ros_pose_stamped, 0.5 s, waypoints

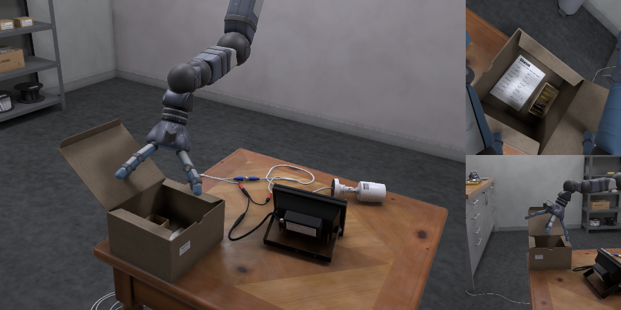R 554 66 163, 50 9 -86, -11 -98 -16, 150, tips 0 -112 127, 115 0 129, 0 114 129, -117 -2 127. Camera 1224 638 678, -78 -45 -44, -52 86 4
pose: {position: {x: 0.5544, y: 0.0657, z: 0.1632}, orientation: {x: -0.962, y: 0.074, z: -0.254, w: 0.066}}
gripper: {position: 0.1501}
thumb: {thumb_x: 0.0000, thumb_y: -0.1122, thumb_z: 0.1274}
index: {index_x: 0.1146, index_y: 0.0000, index_z: 0.1286}
middle: {middle_x: -0.0001, middle_y: 0.1143, middle_z: 0.1285}
ring: {ring_x: -0.1166, ring_y: -0.0020, ring_z: 0.1267}

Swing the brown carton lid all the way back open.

pose: {position: {x: 0.5497, y: 0.0413, z: 0.1522}, orientation: {x: -0.954, y: 0.092, z: -0.254, w: 0.132}}
thumb: {thumb_x: 0.0000, thumb_y: -0.1131, thumb_z: 0.1265}
index: {index_x: 0.1138, index_y: 0.0000, index_z: 0.1285}
middle: {middle_x: 0.0005, middle_y: 0.1143, middle_z: 0.1285}
ring: {ring_x: -0.1116, ring_y: 0.0020, ring_z: 0.1307}
